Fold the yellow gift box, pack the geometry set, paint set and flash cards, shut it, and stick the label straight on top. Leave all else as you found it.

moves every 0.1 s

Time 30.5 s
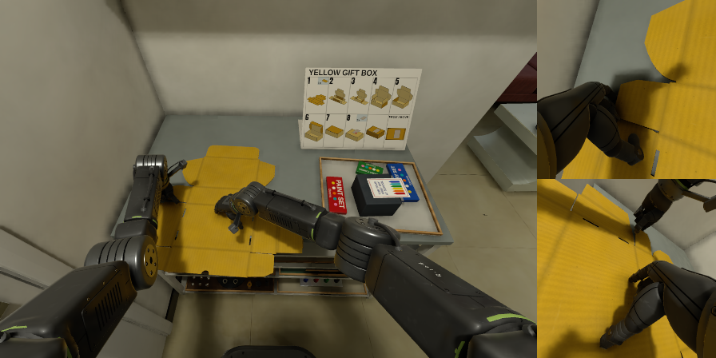C551 R465673346499600500417499555063t513487602i513589604m505537562r492534556l483532551e539603291 L417672364528593475569463438029t513489591i513432592m505463562r492466556l482467550e433609287

Rt499506502
hold
Rt499506502 Li500500499
Rt499507501i500502499
hold
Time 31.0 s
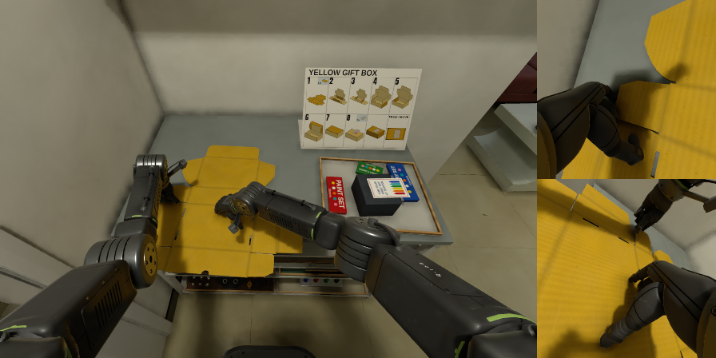C551 R465673346499600500417499555062t513487602i513589604m505537562r492534556l483532551e539603291 L417672364528593475569463438029t513489591i513432591m505463562r492466556l482467550e433608287

Rt499507502 L504498499502503501500
Rt499508502 L512494495507507504500
L520488492512511507500
Rt499509502 L524483490516513509500
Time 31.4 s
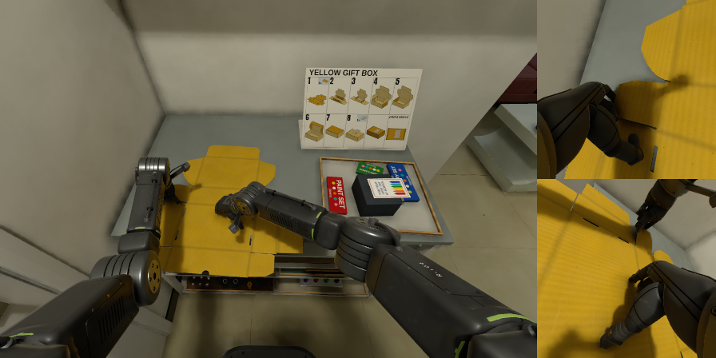C551 R465673346500600500417499555063t513487602i513588604m505537562r492534556l483532551e540603291 L419670363523595480567470432031t513489591i512428591m505462564r492466556l482467550e435613281

L529483490517514509500e504529455
Rt499507501 L534488490517515507500i501507500e496524458
L541497492514517504500i501510499e489517464
L547508493510519499500i502513498m500502498e484510474
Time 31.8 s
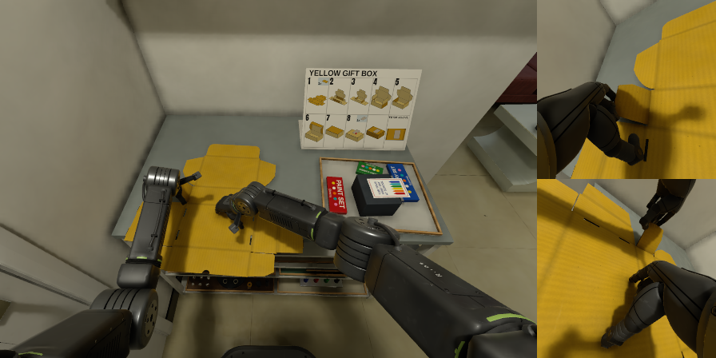C551 R465673347500600500417500555062t512489602i512589604m505537562r492534556l483532551e540603292 L428662362509600500556495417034t513489591i511422593m505463562r492466556l482467550e435622269

L549522495504522494500i502515497m500502498e484505484
Rt500505501 L544538495498523490500i503516496e488501494
Ri502501500 L529533499497519490500m500500501
L516518499497512493500m500499501
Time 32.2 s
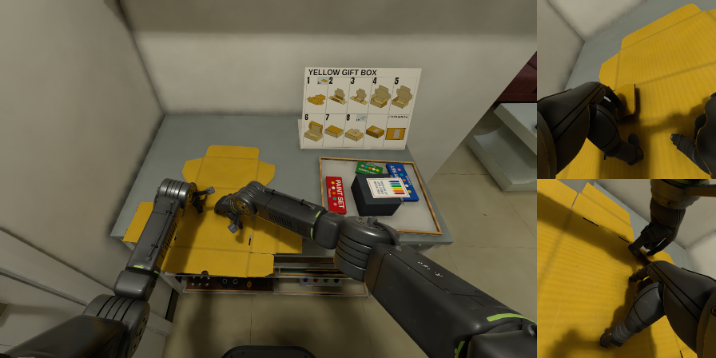C551 R465673346500600500417500555062t514488602i513590604m505537562r492534556l483532551e539603291 L441670360516599498536492407026t513489591i514438589m505464561r492466556l482467550e430622265

L505498499501502498500i499500500
L497476502506493502500i499498501e494501494
Ri500499500 L492462503509485504500i499496501e493502492
Rt498506501 L487458504510481505500i499496502e496502494
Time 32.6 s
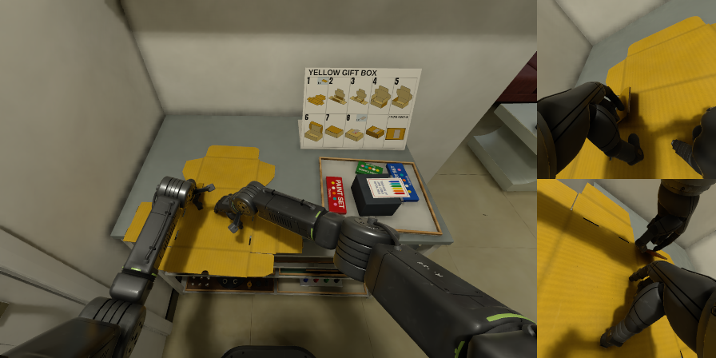C551 R465673346500600500417500556063t513488602i513590603m505537562r492534556l483532551e539603291 L440664361515599505542498409027t513489591i514436590m505463562r492466556l482467550e429623264

L485464505509478503500i499496501e503501498
L482470508508477503500i499497501e501498504
Rt498506501i500498501 L481478514507477501500e501495511
L479485519506477501500e504493518
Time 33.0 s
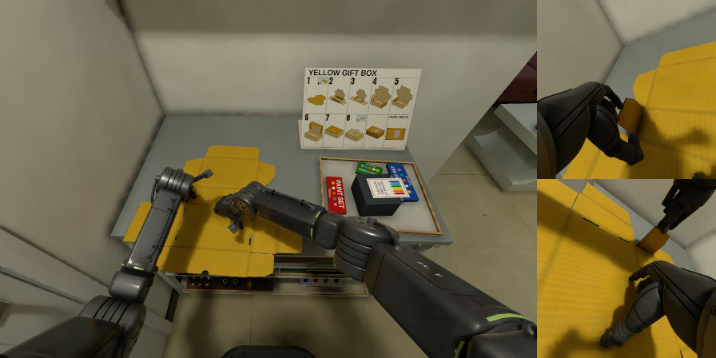C551 R465673346500600500417500556063t513488602i513591603m505537562r492534556l483532551e539603291 L435655363511598516561506421029t513489591i513432591m505463562r492466556l482467550e429622264

Ri500497501 L479491522505476499500i500499500e510492522
Ri500497501 L479494524505476499500
Rt497506501 L483506522505478499500
Ri500497501 L489527517504483500500
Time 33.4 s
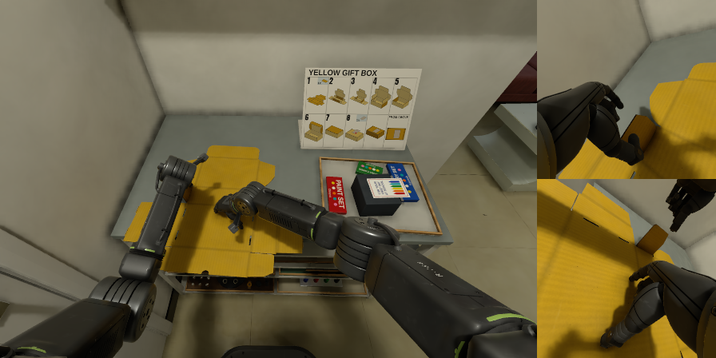C551 R465673346500600500417500555063t513488602i513590603m505537562r492534556l483532551e539603291 L428653372506597525582509443029t513489591i513431591m505463562r492466556l482467550e432619272

Ri500496502 L496536510502489500500
L500529505
hold
hold
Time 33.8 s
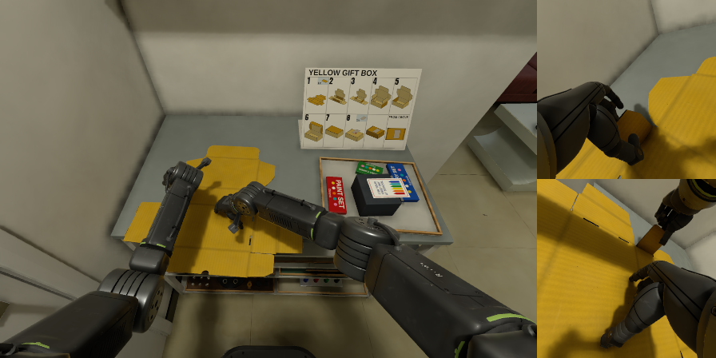C551 R465673346500600500417500556063t513488602i513590603m505537562r492534556l483532551e539603291 L427661374504596526586510449029t513489591i513431591m505463561r492466556l482467550e436618275

Ri500496501
L500503500500500500500m500500502
hold
Ri500495502
Ri501494502 Lm500500503
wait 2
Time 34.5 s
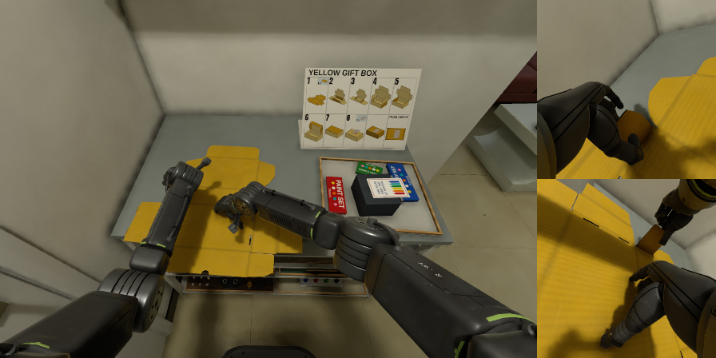C551 R465673346500600500417500556063t513488602i513590603m505537562r492534556l483532551e539603292 L427661374504596527586510449029t513489591i513431591m505463561r492466556l482467550e436618275

hold
Ri501493502 Li500501500
Ri501492502 Lt500494500i500505500m500500501
Ri501491502
Ri501490503 Li500505500
Ri501488503 Li500505500
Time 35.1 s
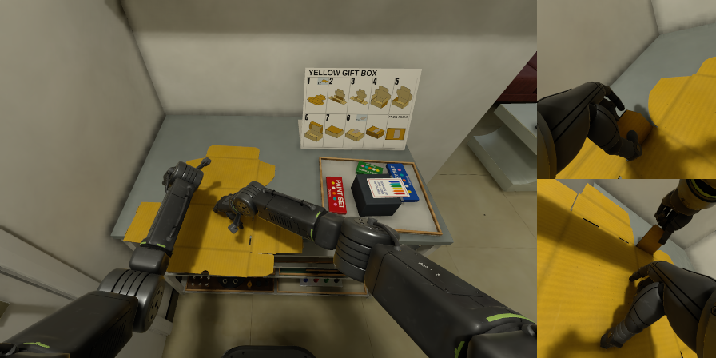C551 R465673346500600500417500556063t513488602i513590603m505537562r492534556l483532551e539603291 L427661374504596527586510449022t513484591i513436591m505463561r492466556l482467550e436618275

Ri501486504 Li500505500
Li501505500
Ri501486504 Lt501498500i501505500
Lt501496499i501505500
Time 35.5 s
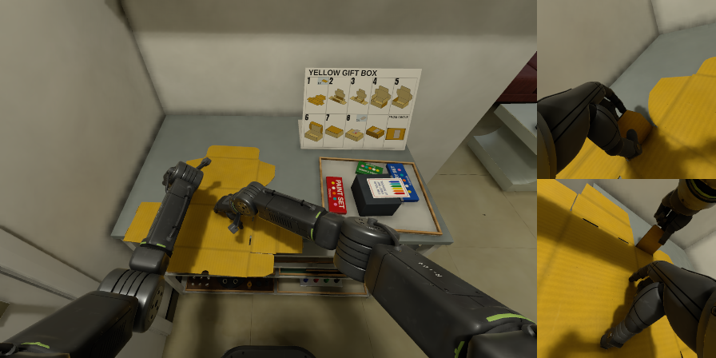C551 R465673346499600500417499556063t513487602i513589604m505537562r492534556l483532551e539603291 L427661374504596527586510449017t514483591i514442592m505463561r492466556l482467550e436618275

Li501505500
Lt500496500i500505500
Lt500497500i500505500
Lt500497500i500505500
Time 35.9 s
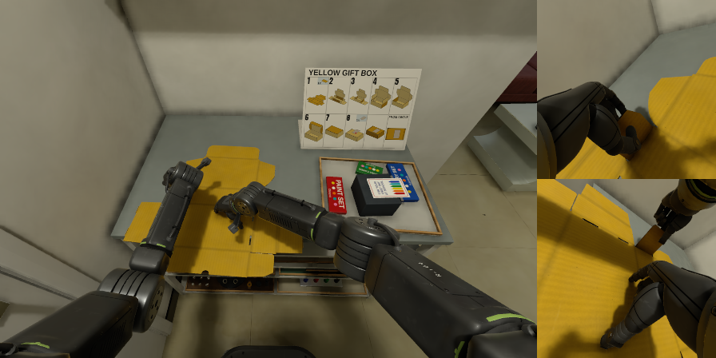C551 R465673346499600500417499556063t513487602i513589604m505537562r492534556l483532551e539603291 L427661374504596527586510449010t514478591i515448592m505463561r492466556l482467550e436618275

Rt497507501 Lt500496500i500505500
Lt500496500i500500499
Lt500496500i500499499
Lt500496500
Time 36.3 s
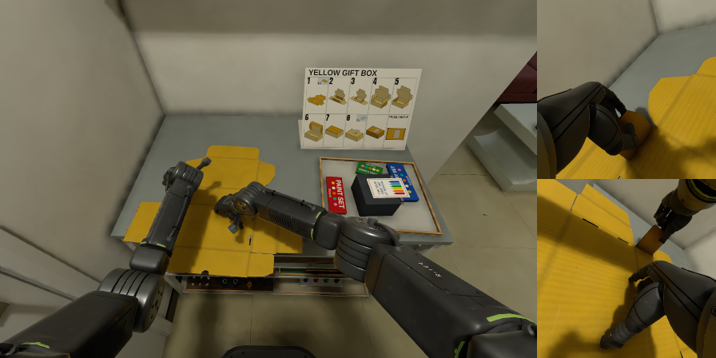C551 R465673346499600500417499556063t513487602i513589604m505537562r492534556l483532551e539603291 L427661374504596526586510449005t514474591i515450592m505464561r492466556l482467550e436618275

hold
Lt500496500
Lt500496500
hold
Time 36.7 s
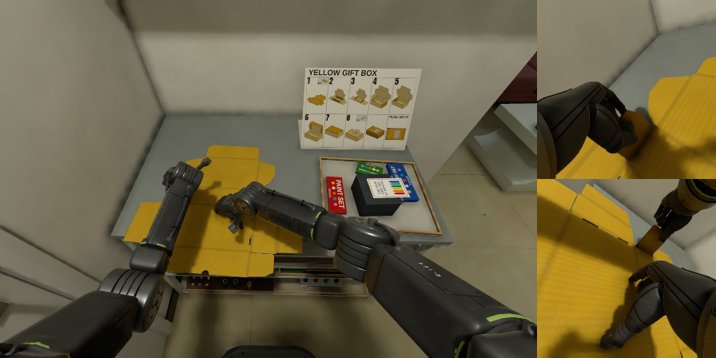C551 R465673346499600500417499556063t513487602i513589604m505537562r492534556l483532551e539603291 L427661374504596526586510449001t514469591i515449591m505464561r492466556l482467550e436618275

Lt500497500
Lt500497500
Lt500497500
Lt500496500
Lt501498498i501504499m500500501r500500499
Lt502488491i503513493m500500499r500500498l500500498
